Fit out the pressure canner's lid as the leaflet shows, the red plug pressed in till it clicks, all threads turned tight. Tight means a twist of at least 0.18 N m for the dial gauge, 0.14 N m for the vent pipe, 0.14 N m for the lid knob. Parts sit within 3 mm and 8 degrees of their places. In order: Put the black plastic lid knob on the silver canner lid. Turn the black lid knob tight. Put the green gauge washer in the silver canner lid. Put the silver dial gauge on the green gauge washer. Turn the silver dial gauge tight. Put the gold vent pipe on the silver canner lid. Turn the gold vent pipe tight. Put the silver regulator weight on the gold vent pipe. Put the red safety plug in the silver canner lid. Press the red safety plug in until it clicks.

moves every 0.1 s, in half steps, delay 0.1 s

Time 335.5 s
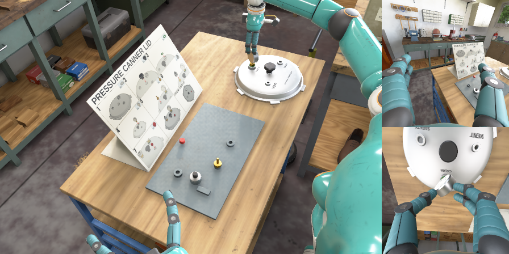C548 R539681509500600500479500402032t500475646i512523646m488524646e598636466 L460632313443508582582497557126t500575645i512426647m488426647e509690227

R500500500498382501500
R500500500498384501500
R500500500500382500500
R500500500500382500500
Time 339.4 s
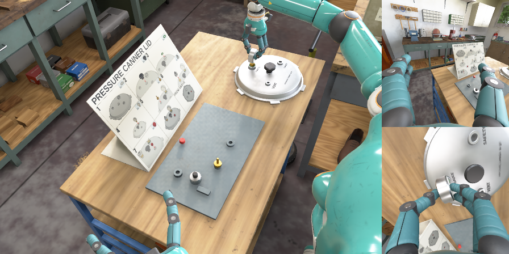C548 R539686509500600500569500428020t500482646i512516646m488523647e600638466 L460632313443508582582497557126t500575645i512426647m488426647e509690227

R499450496502498501500t500497500i500504500m500504500
R493444477512482507500t500489500i500511500m500509500
R486450452523462514500m500505500
R483466436530450518500m500501500
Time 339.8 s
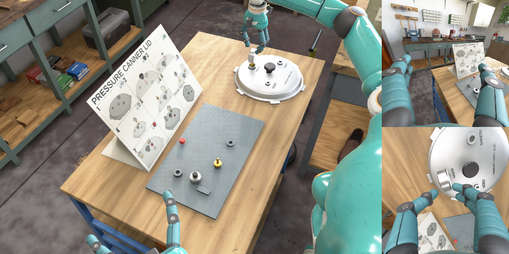C548 R538676506496600506576507435034t500475646i512523646m488530647e602634466 L460632313443508582582497557126t500575645i512426647m488426647e509690227

R481488429536444516500
R477506423540440515500
R472514408547432509500
R468516393551422503500
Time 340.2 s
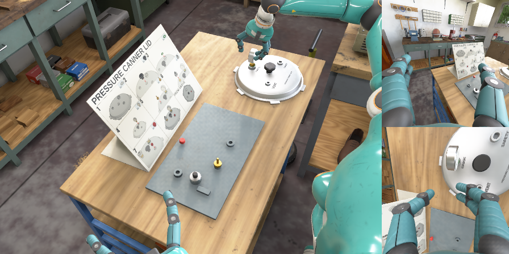C548 R533674490477593530593530478042t500470646i512528646m488529647e619628464 L460632313443508582582497557126t500575645i512426647m488426647e509690227

R465518383548414494500
R462520382542414485500e483508505
R458522383533416479500e460520512
R456520388528416475500
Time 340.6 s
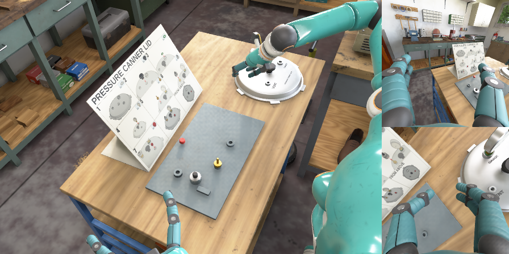C548 R525678465459582540585520548042t500470646i512528646m488529647e621627464 L460632313443508582582497557126t500575645i512426647m488426647e509690227

R454522391526416475500
R451522392527416477500
R449522392525416472500
R450522390523416464500e385528493
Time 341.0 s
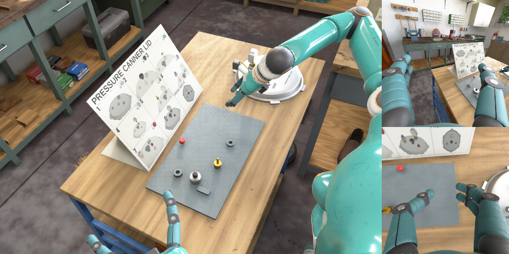C548 R514682440452583529540492591042t500470646i512528646m488529647e606635466 L461632313443508582582497558126t500575645i512426647m488426647e509690227

R456524388518416455500
R462524388513414448500
R466524389507414446500
R470524392498416446500
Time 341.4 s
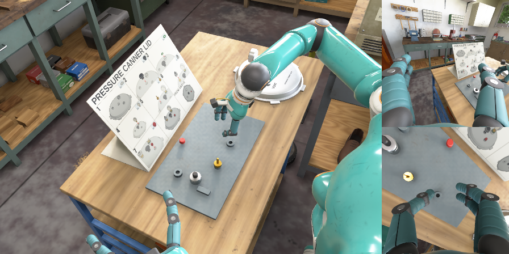C548 R506687418466593515480477595042t500470646i512528646m488529647e578640462 L460632313443508582582497558126t500575645i512426647m488426647e509690227

R477520411494428454500
R485514436492448467500
R490510461492468481500
R496506480495482491500
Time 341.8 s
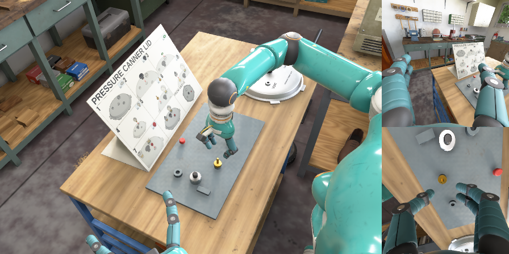C548 R502692398495600502429495570042t500470646i512528646m488529647e556643450 L460632313443508582582497558126t500575645i512426647m488426647e509690227

R498502492499492496500
R499500496499498498500
hold
hold
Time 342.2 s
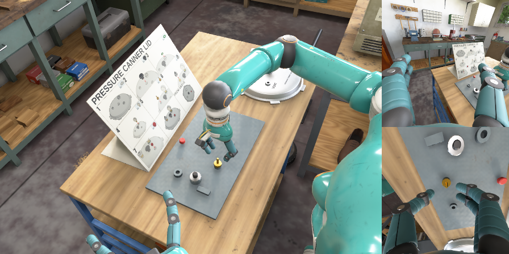C548 R501693395500600500423500564042t500470646i512528646m488529647e554644448 L460632313443508582582497557126t500575645i512426647m488426647e509690227

hold
R500516500t500505500i500496501m500494500
R500532500
R500546500t500505500i500495500m500494499
R499552498t500505500i500494500m500494500
R501548498t500505500i500494500m500494500
